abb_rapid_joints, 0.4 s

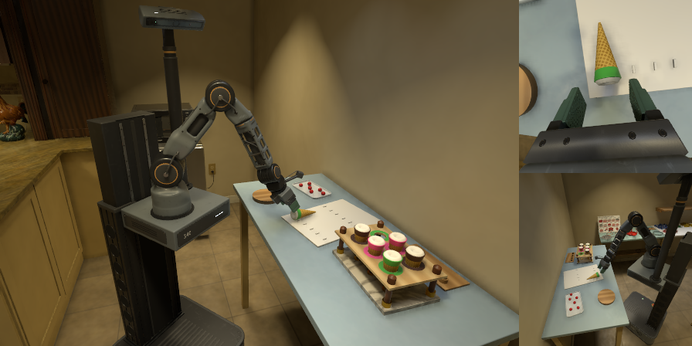R joints -42 31 124 123 14 -141, 380 338 948, 26 50 -83, 89 -46 0, 66. Torso joints 580. Base. Camera 862 -665 1522, -50 79 -37, 84 54 1
MoveAbsJ [-41.9,31.0,124.3,122.9,13.8,-141.3], vmax, fine, tool0;
g_MoveTo 66.1;
Set_torso [580.3];
Set_base [0.0,0.0,0.0];

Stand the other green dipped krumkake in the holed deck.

MoveAbsJ [-41.8,34.1,122.4,127.3,14.9,-146.1], vmax, fine, tool0;
Set_base [-0.3,0.0,0.0];
